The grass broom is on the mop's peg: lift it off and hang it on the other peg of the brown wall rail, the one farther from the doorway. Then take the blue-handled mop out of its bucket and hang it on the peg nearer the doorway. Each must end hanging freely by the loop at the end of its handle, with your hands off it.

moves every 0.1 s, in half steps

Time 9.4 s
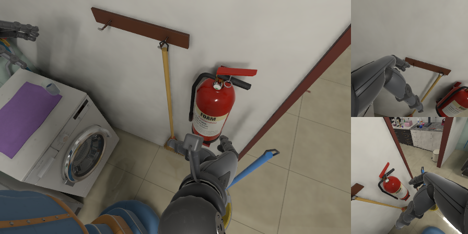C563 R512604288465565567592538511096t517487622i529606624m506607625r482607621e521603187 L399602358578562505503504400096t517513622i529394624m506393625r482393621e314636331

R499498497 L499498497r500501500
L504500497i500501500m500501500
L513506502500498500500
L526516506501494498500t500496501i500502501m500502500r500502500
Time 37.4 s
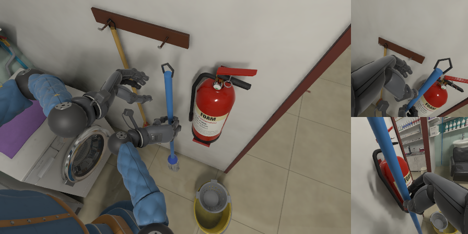C563 R493673337521562576596500474013t517532623i525562625m506561624r487556621e488626239 L479619335577560522527500404045t517484624i526422625m506422624r485422621e394624342

L533514505t500494500i499506500m500505500r500505500
L543518508500498500500
L546522507t500495500i500505500m500505500r500505500
L544520506500498500500i500503499m500501500
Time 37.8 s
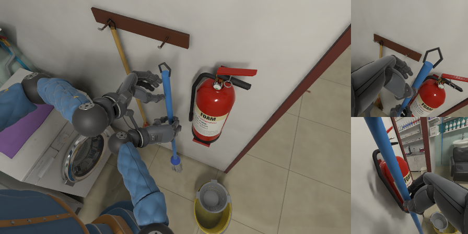C563 R493674337521562576596500474013t517532623i525562625m506561624r487556621e488626239 L488624337577560522528500404033t517478624i526429625m506428624r485428621e398625340

L536516504500498500500t501488497i499508498m500503499
L523510502t500498499i500502499m500501500e515498492
L510504498t500492498i500504499m500503499e508494497
L502498496t499505501i500496501m500500501
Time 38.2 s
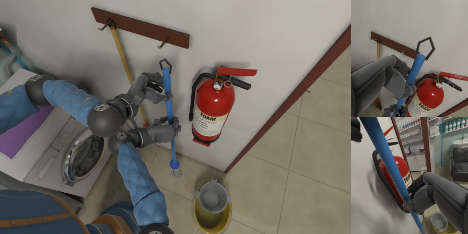C563 R493674337521562576596500474013t517532623i525562625m506561624r487556621e488626239 L493627338576560523529500404025t517472622i525432624m506429624r485429621e401625338

hold
Lt500503502m500501501r500503500
Lt500498501m500505500r500505500
Ri498473487m500490496 Lt500496500r500505500
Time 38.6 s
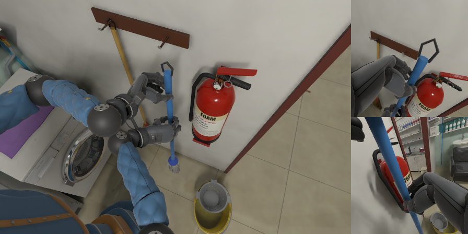C563 R493673337521562576597500474013t517532623i525562625m506561624r487556621e488626239 L493627338576560523529500404028t517475624i526429625m506431625r486432621e401625338

Lt500495500m500505500r500505500
Lt501500500m500505500r500505500
Lt500501500m500505500r500505500
Lt500499500m500501500r500502500
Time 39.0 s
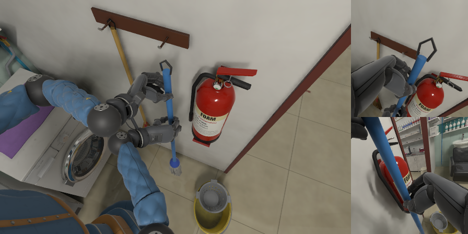C563 R493674337521562576596500474013t517532623i525562625m506561624r487556621e488626239 L493627338576560523529500404024t517473624i526429625m506436625r486438621e401625338

Lt501483495i499509498m500504498
Lt503468488i499517495m500508496
Lt504466485i498519494m500510495
Lt505468485i499515495m500514494
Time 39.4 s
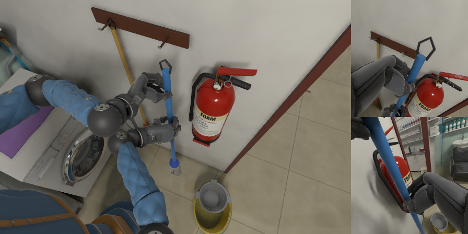C563 R493673337521562576596500474014t517531623i525562625m506561624r487556621e488626239 L493627338576560523529500404015t516466622i525436623m506435625r486438621e401625338

hold
Lt505468485i499517494m500516493r500501500
hold
hold
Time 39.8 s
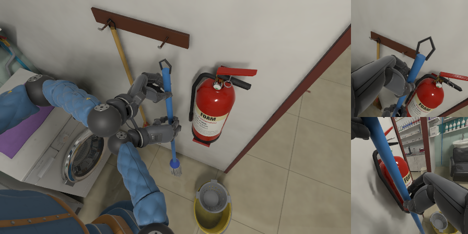C563 R493673337521562576596500474014t517531623i525562625m506561624r487556621e488626239 L493627338576560523529500404015t516466622i525436623m506435625r486439621e401625338

hold
hold
hold
hold
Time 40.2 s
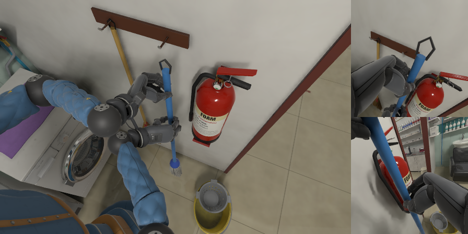C563 R493673337521562576596500474014t517531623i525562625m506561624r487556621e488626239 L493627338576560523529500404015t516466622i525436623m506435625r486439621e401625338

L501496494
hold
hold
hold
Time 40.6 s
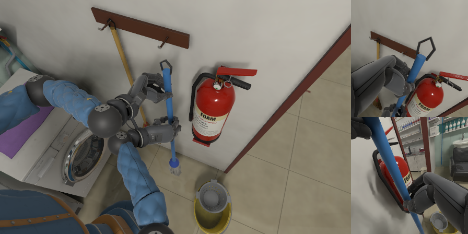C563 R493673337521562576596500474013t517531623i525562625m506561624r487556621e488626239 L494627338576560523529500404015t516466622i525436623m506435625r486439621e401625337

hold
Lt503483494i499509497m500508497
Lt500501500i500501500m500501500
Li500499500m500499500r500499500
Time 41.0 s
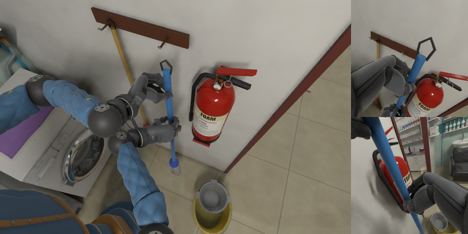C563 R493673337521562576596500474013t517532623i525562625m506561624r487556621e488626239 L494627338576560523529500404017t516469623i525435624m506434625r486439621e401625337

Lt500501500i500498500m500498500r500498500
Lt500501500i500498500m500497500r500497500
Li500498500m500498500
L497496496t500500499
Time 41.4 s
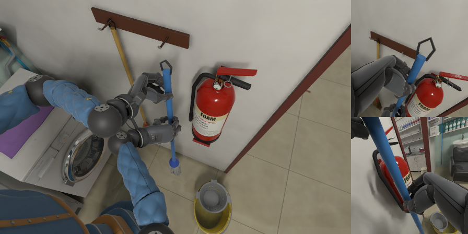C563 R493674337521562576596500474013t517532623i525562625m506561624r487556621e488626239 L494627338577560523529500404021t516470623i525433624m506431625r486436621e401625337

Rt507537482m500491497 L493496496t500501500m500501500r500499500
Lt501498501i500501501m500506500r500505500
Lt501499501
Lt501497501i500502501m500506500r500505500
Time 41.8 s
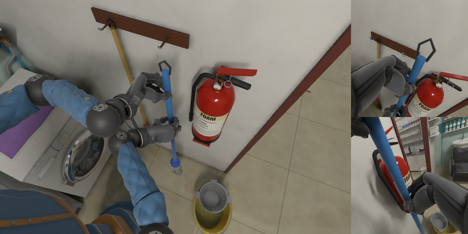C563 R493674337521562576596500474013t516532623i525562625m506561625r487556621e488626239 L493626338577560523529500404020t516470624i525433625m506435625r486440621e401625338

Lt500501500i500504500m500500499r500506500
Lt500501500i500505500r500505500
Rt509536482i498472486m500490496 Li500505500r500506500
Lt500497500i500500499m500501500r500497500
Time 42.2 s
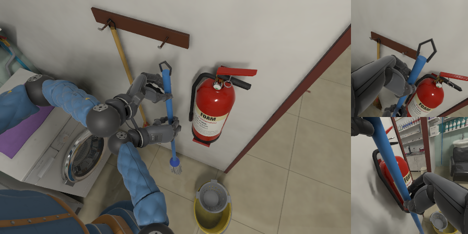C563 R493674337520562576596500474013t516532623i525562625m506561625r487556621e488626239 L493626338576560523529500404019t516472624i525437625m506435624r487446621e401625338

Lt502481495i499507498m500505499
Lt504467487i499515494m500510497
Lt506459479i498522491m500513495
Lt506462480m500514494
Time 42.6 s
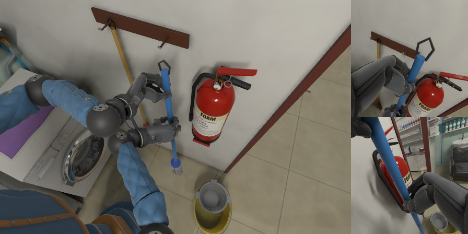C563 R493674337521562576596500474013t516532623i525562625m506561625r487556621e488626239 L493627338576560523529500404014t516466623i525437624m506435625r486441621e401625338

Lt506462481i498524490m500515494r500501500
Lt506463481
hold
hold
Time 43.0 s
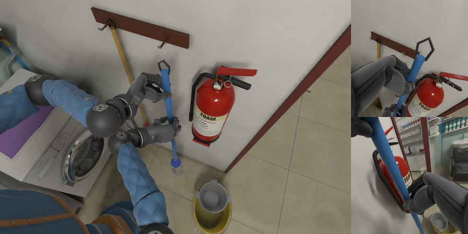C563 R493674337521562576596500474013t516532623i525562625m506561625r487556621e488626239 L493626338576560523529500404014t516466623i525437624m506435625r486442621e401625338

R500496496t505520493i499485494m500495498
Rt499500500i500499500m500499500
Rt500499500i500501500m500501500r500501500
Rt500499500i500502500m500502500r500502500
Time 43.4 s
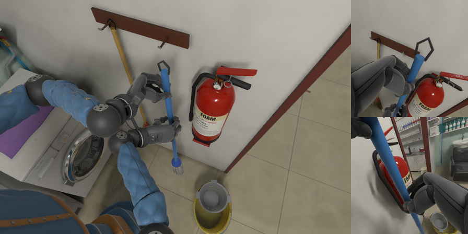C563 R493674337521562576596500474017t515529623i525564625m506561625r487556621e488626239 L493627338576561523529500404014t515466623i525437625m506435625r486442621e401625338

Rt501499500i500502500m500503500r500503500
Rt501498500i500502500m500503500r500504500
Rt501492500i501507500m500508500r499513500 Lt508463481m500516493r500504498
Ri501508500m500509500r499511500
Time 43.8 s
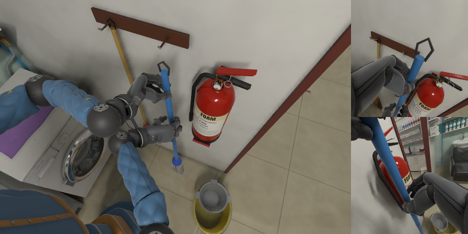C563 R493673337521561576596500474027t517525623i525569625m506567625r486565621e488626239 L493627338576561523529500404014t515466623i525437624m506435625r486443621e401625338

Ri500505500m500507500r499510500
Rt500498500r500505500 Lt508463481m500516493r500505498
L497494496
hold
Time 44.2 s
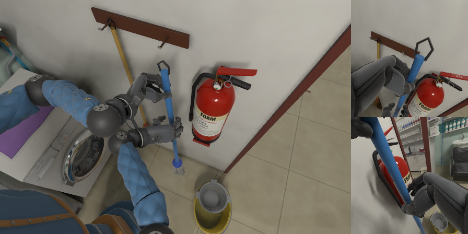C563 R493673337521561576596500474035t517521623i526572625m506572625r485572621e488626239 L493627338576560523529500404014t516467623i525437625m506435624r487444620e401625338

hold
Lr500501500
hold
hold
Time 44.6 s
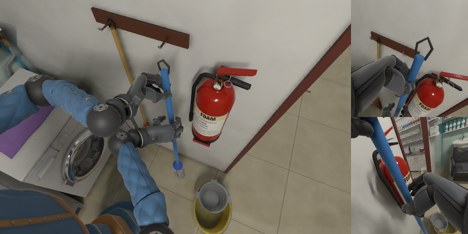C563 R493673337521562576596500474035t517521623i526572625m506572625r485572621e488626239 L493627338576560523529500404014t516467623i525437625m506435624r487446620e401625338

R494498486i500501499r500501500
R489498472t500498500i500502499m500502499r500502500 Lm500516493r500499501
R486500455t500497500i500503500m500503500r500503500
R482500442e530486479 L497494496
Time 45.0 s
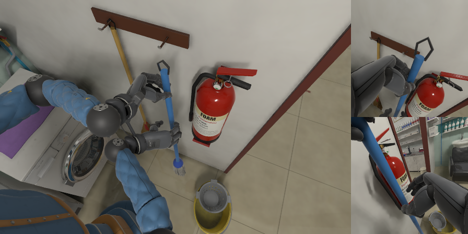C563 R491674332521561576596500474037t517520623i526574624m506574624r485574621e491627236 L493627338576561523529500404014t516467623i525437625m506435624r487445620e401625338

R484502428t500496500i500504500m500504500r500504500e534470481 L495498506501498498500
R493504419t500498500i500502500m500502500e538462476 L490500520r500498501
R512506417500498500500t500495500i500505500m500505500r500505500e544474464 L485506531500498500500
R528508416t500498500i500502500m500502500r500502500 L483510540500498500500
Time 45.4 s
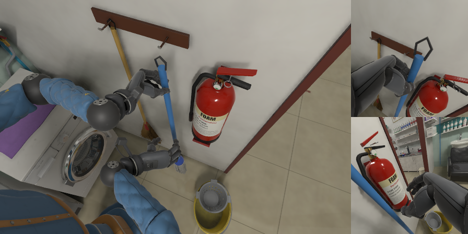C563 R491675313520561577597500475046t516515623i526578625m506578625r485579621e500620230 L491629344576561524530500405014t516466623i525437625m506435625r487444621e398626339

R542508414500498500500t500494500i501506500m500506500r500505500 L483512545501496498500
R549508413498496499500t500498500i500502500m500502500r500502500e551476436 L480514546501496498500r500501499
R551508414t500494500i501506500m500506500r499506500e544452446 L481520544500496500500
R547508416500496500500t500498500i500501500m500502500r500502500e533434460 L480526546500496500500
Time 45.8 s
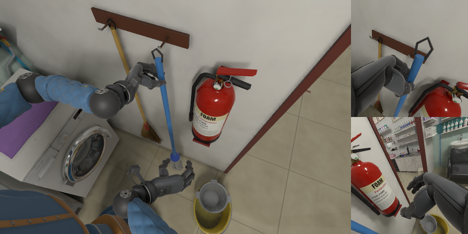C563 R502678294518561577597500477056t516511623i527583625m506583625r484583621e511615216 L487634355575561526533500406014t516466623i525437625m506435624r487444620e390628342

R541508429t500495500i500505500m500505500r500505500e520430477 L478530545503496499500t508463481r500504499
R533506442t500498500i500501500m500502500r500502500e507434495 L479534543503496499500
R523502458t500496500i500504500m500503500r500504500e497448505 L482534542500496500500
R516500472500498500500i500502500m500502500e498464504 L483536540500496500500r500502499
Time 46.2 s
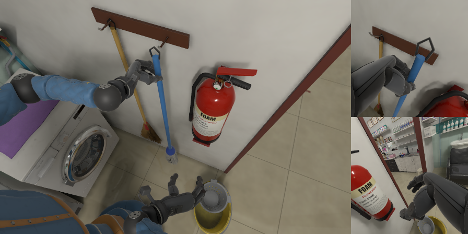C563 R508679284517561577598500478061t516508623i527585625m506586625r484586621e513601213 L484641364574561528535500406014t517467623i525437625m506436624r487445620e384631344

R507500486e499480502 L483538539501496498500
L485534535501496498500
L490534533
L497524530499498497500
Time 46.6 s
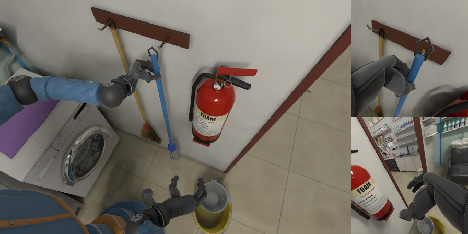C563 R509680282516561577598500479065t516506623i527587625m506587625r484588621e513598214 L482651374574560530538500407014t517467623i525437625m506436624r487446619e380633344

L502518523
L503512517
L501504507
hold
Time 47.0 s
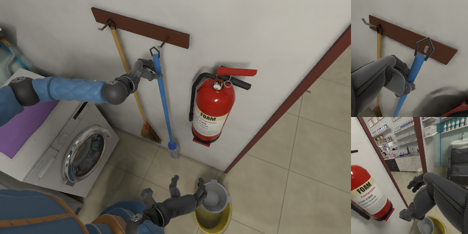C563 R509680282517561577598500479065t516506623i527587625m506587625r484588621e513598214 L483654378574560530538500408014t517467623i525437625m506436624r487446619e379634343

hold
hold
hold
L499492497
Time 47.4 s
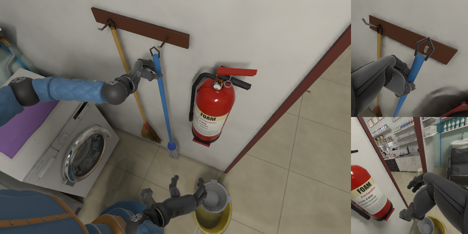C563 R509680282517561577598500479065t516506623i527587625m506587625r484588621e513598214 L483654378574560530538500408014t517467623i525437625m506436624r487446619e379634343

hold
hold
hold
L502494505
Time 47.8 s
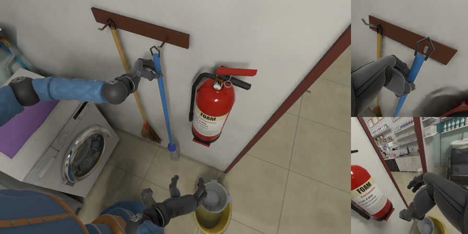C563 R509680282517561577598500479065t516506623i527587625m506587625r484588621e513598214 L483654378574560530538500407014t517467623i525437625m506436624r487446619e379634343

L507496517502500501500
L510498520
L508500520
L505502518
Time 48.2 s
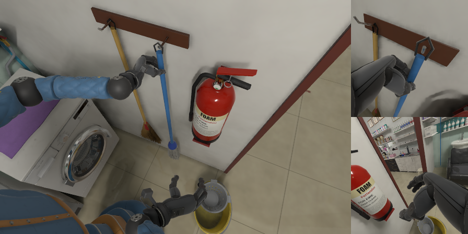C563 R509680282517561577598500479065t516506623i527587625m506587625r484588621e513598214 L485655383573561530538500408014t517467623i525437625m506436624r487446619e382634343

L504504515e510494503
L505504513500500500500
L505504513
L506502514t506463481r500501500
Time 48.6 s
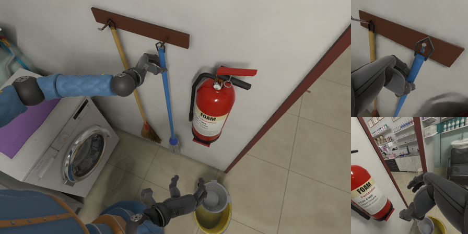C563 R509680282517561577598500479065t516506623i527587625m506587625r484588621e513599214 L487658387573561530538500407014t517467623i525437625m506436624r487446619e383633343

L506502516
L506504516
L504508515
L502510510
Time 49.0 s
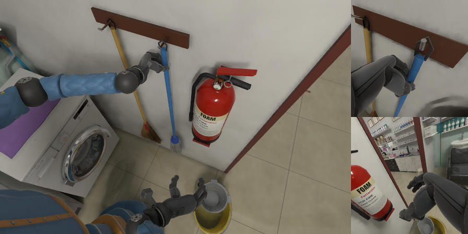C563 R509680282517561577598500479065t516506623i527587625m506587625r484588621e513599214 L488660391573561530538500407014t516467623i525437625m506436624r487446619e385634342

L501512503i498524489r500499500
L499506497
L497498496502500501500
Lr500502500
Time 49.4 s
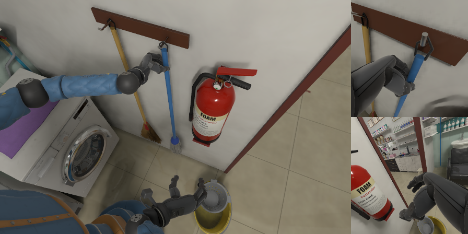C563 R509680282517561577598500479065t516506623i527587625m506587625r484588621e513599214 L489662392573561530538501407014t516467623i525437624m506436624r487446619e386634342

hold
hold
Lr500499500
L499498497
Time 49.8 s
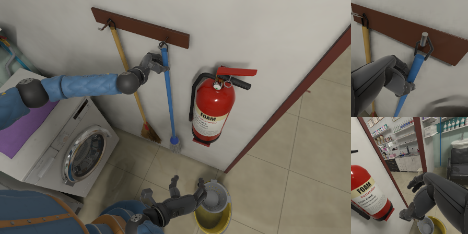C563 R509680282517561577598500479065t516506623i527587625m506587625r484588621e513599214 L489662392573561531538501407014t517467623i525437624m506436624r487446619e386634342

L499500497
Lt507463482r500501500
hold
hold
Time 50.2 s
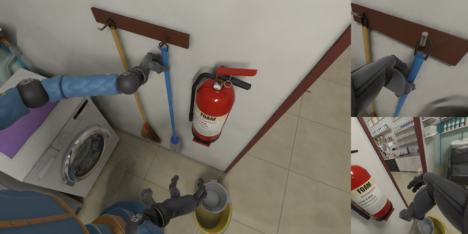C563 R509680282517561577598500479065t516506623i527587625m506587625r484588621e513599214 L489662392573561531538501407014t517467623i525437624m506436624r487446619e386634342

Lt503480493i499512496m500508497
Lt499500500i500501500m500500501r500499500
Lt500501500i500499500m500499500r500498500
Lt500501500i500499500m500498500r500497500
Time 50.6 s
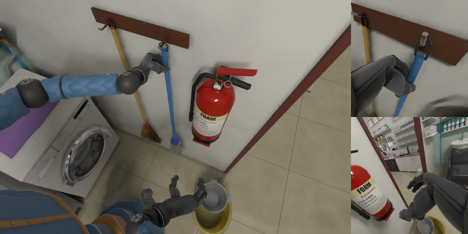C563 R509680282517561577598500479065t516506624i527587625m506587625r484588621e513599214 L489662392573561531538501407018t517470624i525436625m506434625r487445619e386634342

Lt500501499i500498499m500498499r500497500
Lt500502500i500498500m500497500r500496500
L496496498t500510500i501491500m500492500r499486501
Li501492500r499486501
